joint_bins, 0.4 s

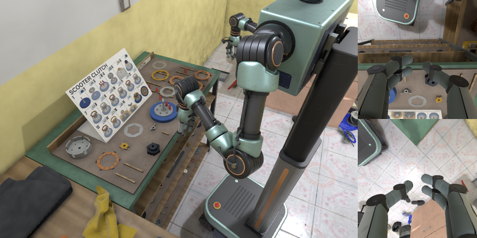R joints 21 28 71 26 -94 21, 511 -452 97, 0 0 -100, 87 -50 0, 14, tips 0 -16 145, 12 15 147, -12 15 147. L joints -21 21 136 22 -112 -64, 287 274 160, 0 -1 -100, -17 98 -1, 17, tips 0 18 146, 12 -16 147, -12 -16 147. Torso joints 891. Base. Camera -155 818 940, 47 -53 -71, -76 -65 -1

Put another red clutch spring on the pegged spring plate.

127 129 129 130 128 128 29 128 128 128 128 128 128 128 128 128 127 126 130 125 126 127 34 128 128 128 128 128 128 128 128 128 128 150 158 171
